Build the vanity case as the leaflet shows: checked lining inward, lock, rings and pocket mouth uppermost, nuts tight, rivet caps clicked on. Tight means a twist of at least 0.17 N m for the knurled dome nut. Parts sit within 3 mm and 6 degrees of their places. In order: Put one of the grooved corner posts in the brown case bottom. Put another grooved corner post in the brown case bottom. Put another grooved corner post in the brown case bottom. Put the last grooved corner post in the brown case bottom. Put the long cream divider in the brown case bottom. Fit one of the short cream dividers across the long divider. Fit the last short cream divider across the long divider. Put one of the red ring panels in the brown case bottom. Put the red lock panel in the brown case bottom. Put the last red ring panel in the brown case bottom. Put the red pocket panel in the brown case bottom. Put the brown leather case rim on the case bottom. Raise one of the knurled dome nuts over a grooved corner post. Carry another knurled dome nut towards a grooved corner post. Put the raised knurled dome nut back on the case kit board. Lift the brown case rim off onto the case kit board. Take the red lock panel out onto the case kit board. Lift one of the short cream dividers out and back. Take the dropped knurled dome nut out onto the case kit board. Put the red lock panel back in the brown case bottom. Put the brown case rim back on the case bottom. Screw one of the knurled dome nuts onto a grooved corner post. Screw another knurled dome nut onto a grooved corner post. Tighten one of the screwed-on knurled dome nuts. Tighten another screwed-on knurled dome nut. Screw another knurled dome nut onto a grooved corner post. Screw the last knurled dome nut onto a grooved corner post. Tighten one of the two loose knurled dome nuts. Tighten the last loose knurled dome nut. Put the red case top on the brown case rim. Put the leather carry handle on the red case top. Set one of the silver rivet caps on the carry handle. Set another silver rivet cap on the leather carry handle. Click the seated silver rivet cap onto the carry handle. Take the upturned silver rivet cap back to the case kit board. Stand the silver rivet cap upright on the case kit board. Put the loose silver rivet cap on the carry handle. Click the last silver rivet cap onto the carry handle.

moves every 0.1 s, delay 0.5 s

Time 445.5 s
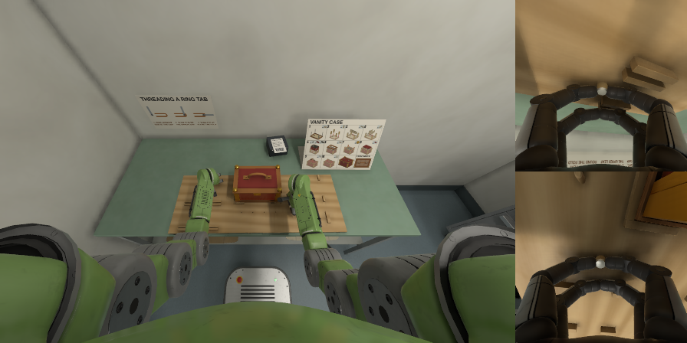C556 R544715339509600501482500598008t519488630i518512630m482504631r482493630e543643262 L429713378483588545406500465008t518513629i518488629m482493630r482504630e444641274 E500556

R485456513499502500500 L489460476490463488500
R484456513499503500500 L489460475491463487500
R484461513500503500500 L490461475493464486500
R483467513500503500500 L490464476495467486500
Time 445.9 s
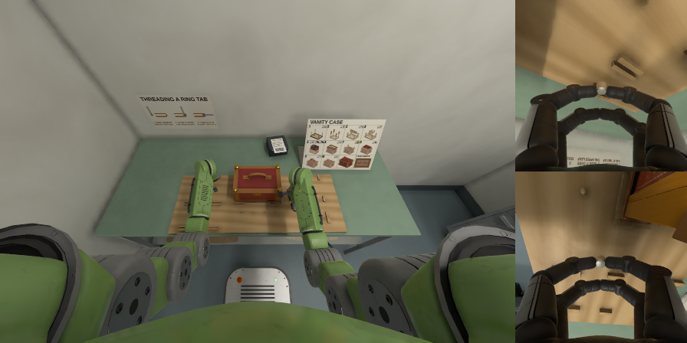C556 R542701341509600502483499599008t519488630i518512630m482504631r482493630e543641263 L427698370477593527424500436007t518511630i518489630m482493630r482505630e444639276 E500556

R479474517499504500500 L493472481497474489500
R473480522499505500500 L496481487498482493500
R469485527500505500500 L498490493498491496500
R467488528500505500500
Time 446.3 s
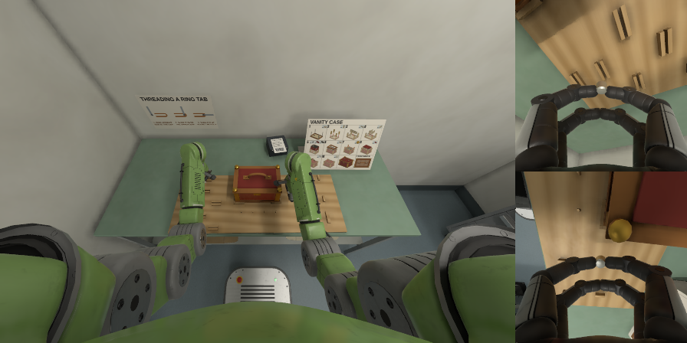C556 R536682346509600502487499599008t519488630i518512630m482504631r482493630e540636271 L423682359486599506467501406007t518511630i518489630m482493630r482505631e440636281 E500556

R471499525500505500500 Lt501495498i500509496m500509495r500490495
R477511519501504501500 Lt501497499i500505498m500506497r500493497
R487518509 Lt500498499i500504498m500505497r500494497
R496518501
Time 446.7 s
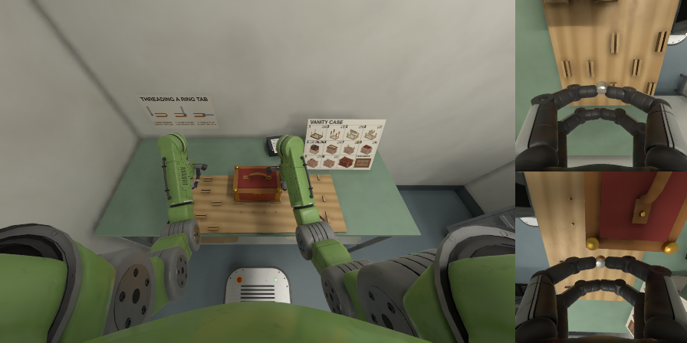C556 R526673355509600500493500600008t519488630i518512630m482504631r482493630e535630284 L420671353499600501500501400007t518511630i518489630m482493630r482505631e437634282 E500556

R501511498 L501498498t500497498m500505497
R502504498
hold
hold
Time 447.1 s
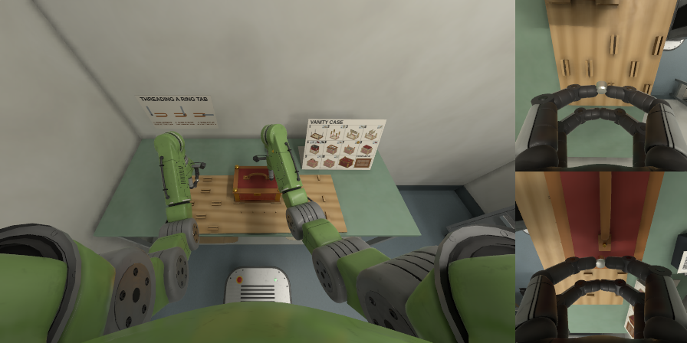C556 R515673364510600499499501600008t519488630i518512630m482504631r482493630e531626291 L420671352500600499500499400007t519512630i518489630m482493631r482505631e437634281 E500556

hold
hold
L501499498
R502499498 L501498497
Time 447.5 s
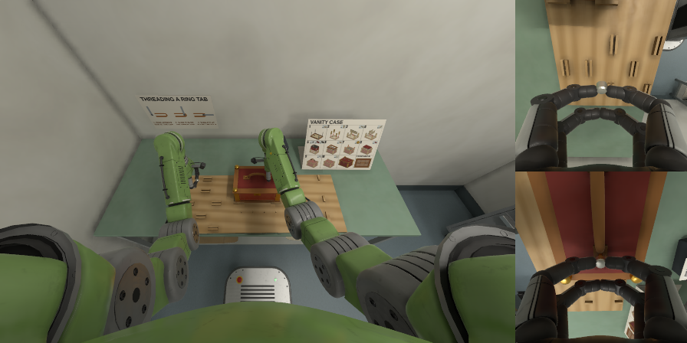C556 R514678365509600500500500600008t519488630i518512630m482504631r482493630e530627292 L420671352500600499500499400008t519512630i518488630m482493631r482505631e437634281 E500556

hold
hold
hold
hold
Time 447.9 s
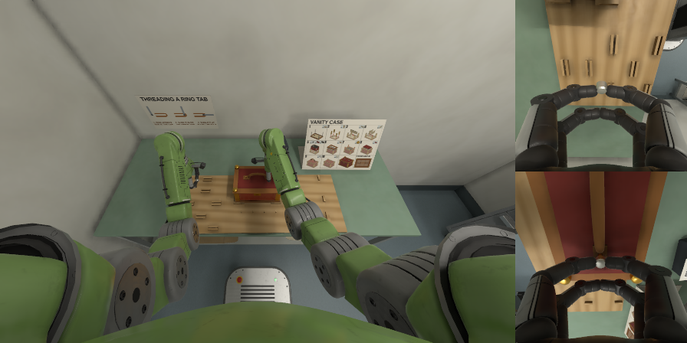C556 R514678365509600500500500600008t519488630i518512630m482504631r482493630e530627291 L420671352500600499500499400008t519512630i518488630m482493631r482505631e437634281 E500556

R501502499
R501504499
R501503498
R501501498
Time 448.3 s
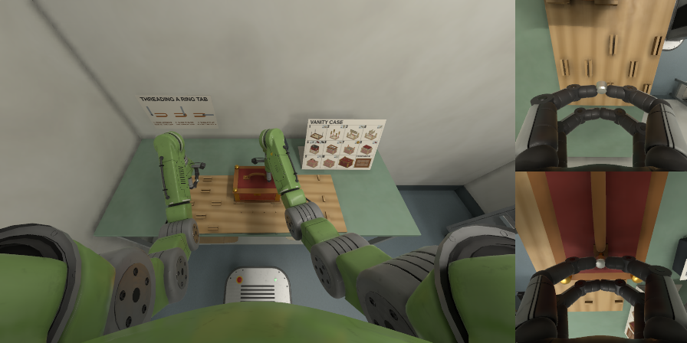C556 R514678365509600500500500600008t519488630i518512630m482504631r482493630e530627291 L420671352500600499500499400008t519512630i518488630m482493631r482505631e437634281 E500556

R501501499
R501503499
R501504499
R501504499
R501503499
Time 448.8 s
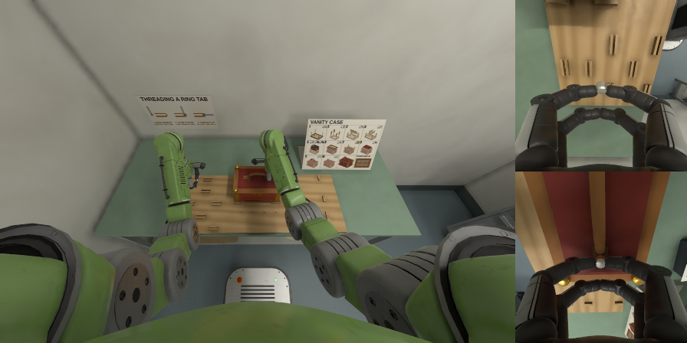C556 R514680365509600500500500600008t519488630i518512630m482504631r482493630e531628291 L420671352500600499500499400008t519512630i518488630m482493631r482505631e437634281 E500556

hold
hold
hold
Rt500503498i500494498m500494497r500506497
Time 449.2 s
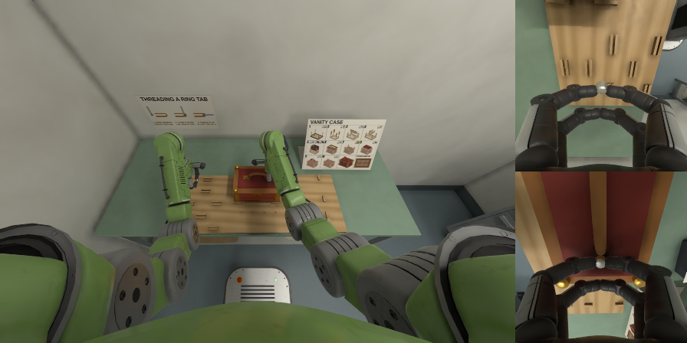C556 R514681365509600500500500600008t519488630i518512630m482504631r482493630e531628291 L420671352500600499500499400008t519512630i518488630m482493631r482505631e437634281 E500556

Rt500501500i500499500m500499500r500501500
Rt500499500i500501500m500501500r500499500
Rt500498500i500502500m500502500r500498500
Rt500498499i500502499m500502499r500498499
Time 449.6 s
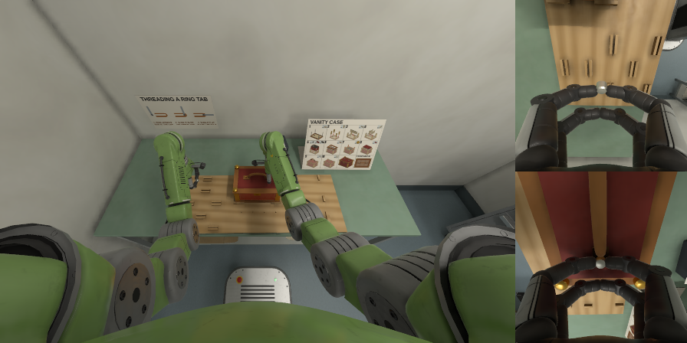C556 R514682365509600500500500600008t519488630i518512630m482504631r482493630e531628291 L420671352500600499500499400008t519512630i518488630m482493631r482505631e437634281 E500556

Rt500497499i500502499m500503499r500497499
Rt500494500i500506500m500510500r500491500
Rt500496500i500505500m500511500
Rt500499500i500502500
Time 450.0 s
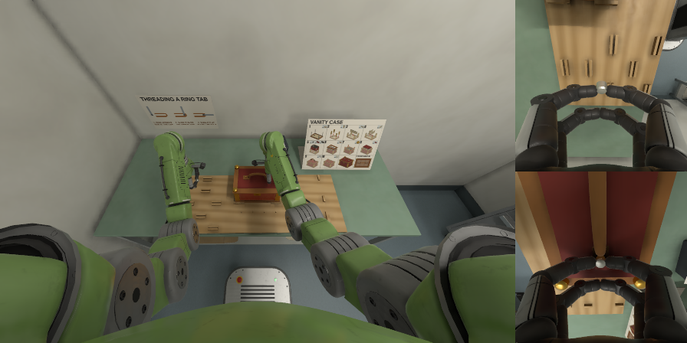C556 R514682365509600500500500600011t519486631i518514631m482505631r482492631e531628291 L420671352500600499500499400008t519512630i518488630m482493631r482505631e437634281 E500556

Rt500501500 Li501505498
Ri500499500 Li501505498
Li501504498
Li501504498
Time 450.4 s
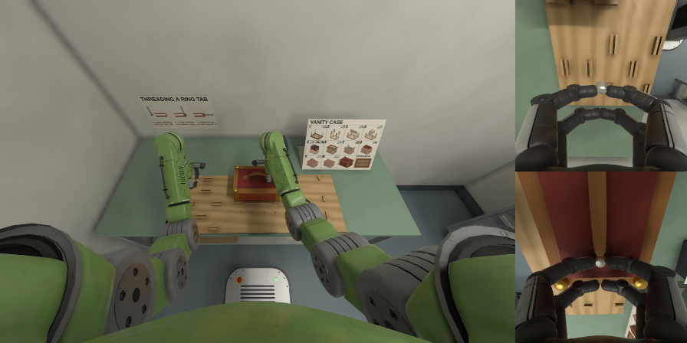C556 R514682365509600500500500600020t519482630i518517630m482511631r482486630e531628291 L420671352500600499500499400008t519512630i518488630m482493631r482505631e437634281 E500556

Li501505498
R501497499 Li501505498
R501494499 Li501505498
R501491498500500499500t500505500i500495500m500495500r500505499 Li502505498
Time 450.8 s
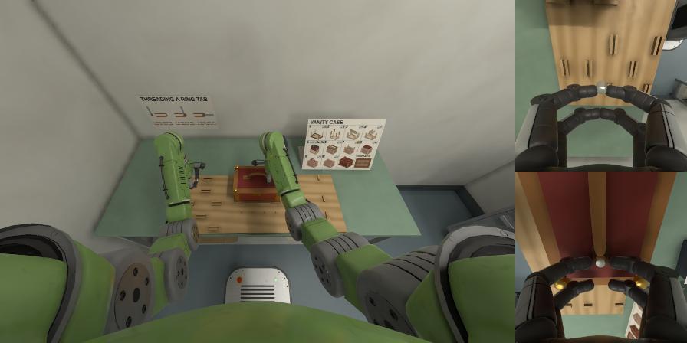C556 R514682365509600500500500600020t519482630i518518630m482518631r482482631e531628291 L420671352500600499500499400008t519512630i518488630m482493631r482505631e437634281 E500556

R501491498 Li502505498
R501493499500500498500m500495500r500505500 Li502505498
R501496499t500503500i500495500m500495500r500505500 Li502505498
R501497499500500498500i500495500m500495500r500505500 Li502505498
R501499499t500503500m500495500r500505500 Li502505498
R501500499500500499500t500503500i500495500m500495500r500505500 Li502505498
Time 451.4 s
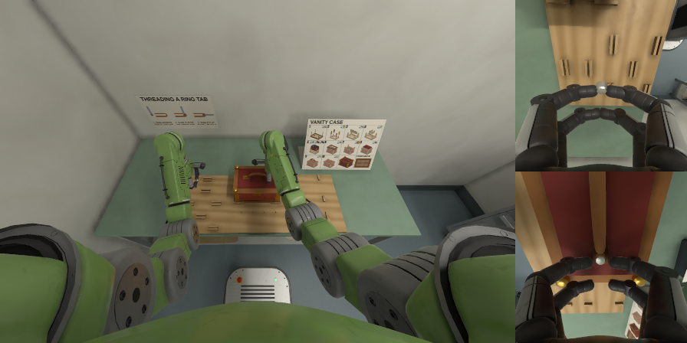C556 R514679365510600500500500600016t519484630i518516630m482516631r482484631e530628291 L420671352500600499500499400008t519512630i518488630m482493631r482505631e437634281 E500556

R501502498t500504500i500495500m500495500r500505500 Li502505498
R500503499t500504500i500495500r500505500 Li502505498
R500504499t500504500 Li502505498
R501505499t500504500 Li502505498
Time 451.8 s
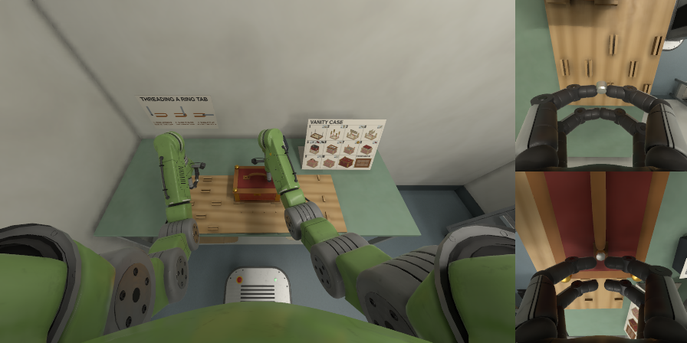C556 R515678365512599500499500600007t519488630i518511630m482510631r482490630e530627291 L420671352500600499500499400008t519512630i518488630m482493631r482505631e437634281 E500556

R501507498t500502499i500496498m500494497r500505497 Li502505498
R501508498t500506496i500488493m500486491r500513491 Li502505498
Rt500511493i500482488m500480485r500519485 Li502505498
R501503498t500511493i500481488m500479485r500520485 Li502505498
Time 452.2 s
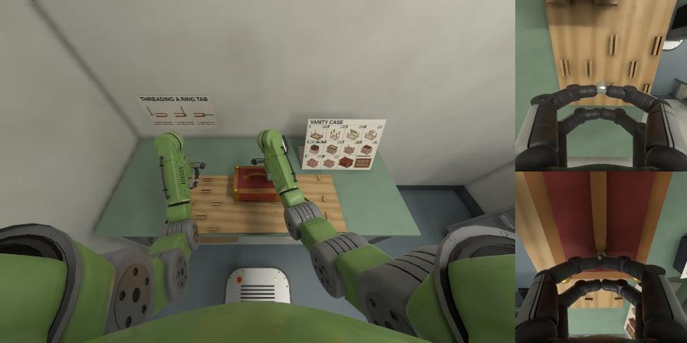C556 R515679365513599500500500600000t519492630i518506630m482507632r482493631e530627292 L420671352500600499500499400008t519512630i518488630m482493631r482505631e437634281 E500556

R501497498m500480485 Li502505498
R501494498 Li502505498
Ri500481487 Li502505498
R501497498t499512492 Li502505498
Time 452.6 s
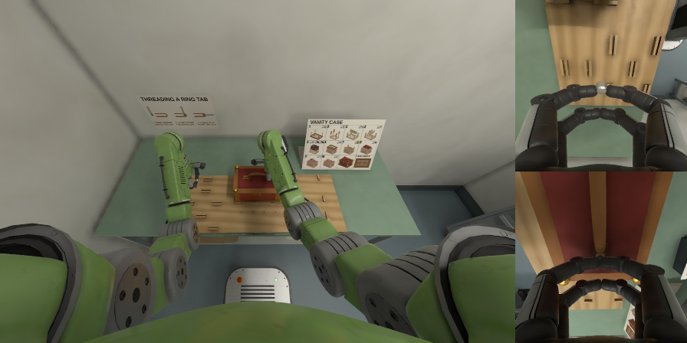C556 R514680366512599501500499600000t519493629i518505629m482505631r482494631e530627292 L420671352500600499500499400008t519512630i518488630m482493631r482505631e437634282 E500556

R501498498r500520486 Li502505498
Li502505498
Li503505498
R501497499 L503500500500500501500i503505498
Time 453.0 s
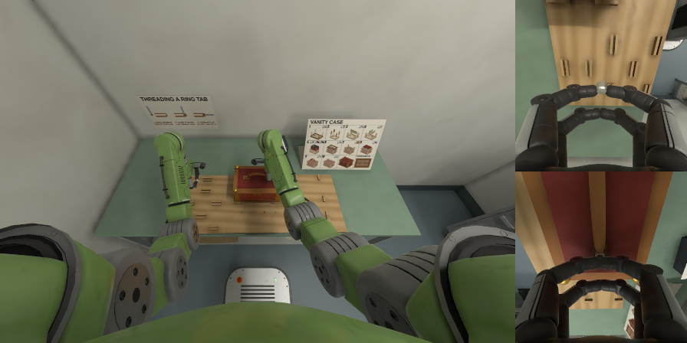C556 R515679365512599500500500600000t519493630i518504630m482505630r482495630e530627291 L420671352500600499500499400008t519512630i518488630m482493631r482505631e437634281 E500556

R504486498r500519486 L515499502500500504500i503505498
R510475497t501507494i500488491m500486490r500514490 L528498505500500507500i503505497
R526480494500500502500t501503498i500494496m500492495r500508495 L539498507500500510500i503505497
R541490490500500503500t500498500i500500499m500498499r500502499 L545498509500500512500i503505497
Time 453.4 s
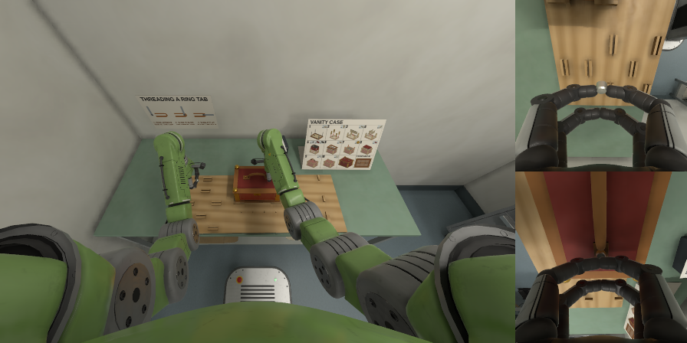C556 R515678365513599500499500600000t518494629i518504630m482505630r482495630e530627292 L420671352500600499500499400008t519512630i518488631m482493631r482505631e437634281 E500556

R549497489499500503500i500501500m500499499r500501499 L548498509500500512500i503505498
R549500489499500503500m500499498 L548498510501500512500i503504498
R548501489i500500499 L547499510501500511500i503504498
R547500489500501502500t500502498i500496497m500495496r500505496 L546499510500500511500i503504498
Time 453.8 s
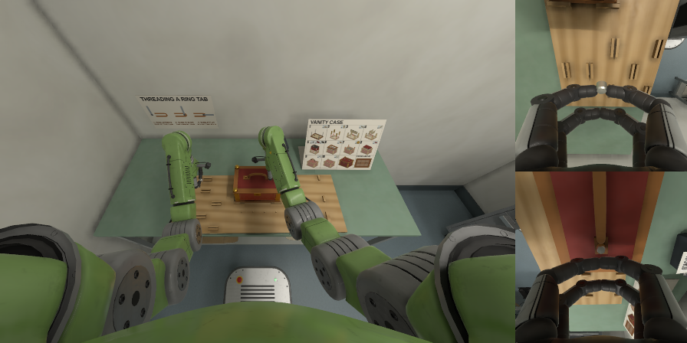C556 R518672364512599501499499600000t518493629i518504629m482505630r482495630e532627290 L428671353493600499500499400008t519512630i518488630m482493631r482505631e443634282 E500556

R547500489500501503500t500507495i500489492m500488491r500512491 L545498510500500511500i503505498
R547500489500500503500t500512492i500483487m500482486r500517486 L545499509500500512500i503505498
R546500489499500502500t500507495i500489492m500487491r500512491 L544502508501500511500i503505498m500506497
R544499490499500502500t500502499i500496498m500494497r500505497 L540505508501501510500i503505498
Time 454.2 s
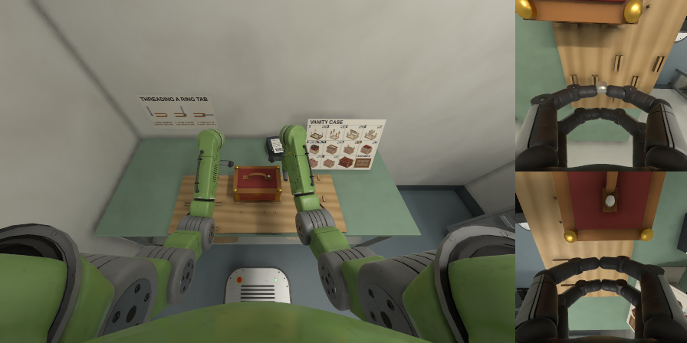C556 R537671360507600500499500600000t518491630i518505630m482506631r482494630e541630285 L447671358475597499501500400008t519512630i518488630m482493631r482505631e453632286 E500556

R534500491t501498501i500502501m500500501r500499501 L526511505500501506500t499496497i503506497m500507496r500493495
R523500493500500501500t501498501m500501500 L510514501t499495497i503507496m500508495r500492495
R510499496r500499500 L500510499501500499500t500494497i503508496m500509495r500491494
Rt500501499i500497498m500497497r500503497 Lt500495498i503507497m500508496r500492495
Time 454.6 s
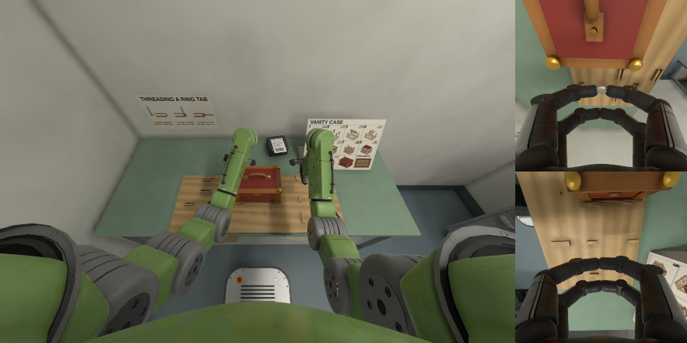C556 R557671355502600500500500600000t518493628i518504628m482505628r482495628e549631281 L466671363459591499501499400008t519512630i518488630m482493631r482505631e466626293 E500556

Rt500507495i500490493m500489492r500511492 Lt500497499i503504498m500505497r500495497
Rt500511492i500484487m500483487r500517487 Lt500498499i503505498
Rt500500502i500504503m500503503r500497503 Li503505498
Rt500498503m500504503 Li503505498
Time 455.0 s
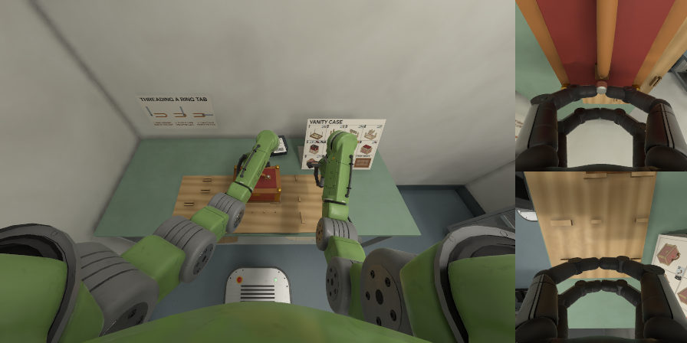C556 R569671352500600500500500600000t519491629i518506629m482507630r482493629e552631280 L474676365451587499501499400007t518512630i518488630m482493630r482504631e470623296 E500556

Rr500496503 Li503505498
R498499499t500500501 L498499499i503505498
Rt500501498i500497497m500498497r500501497 Li503505498
Rt500506495i500489492m500490492r500510492 Li503505498
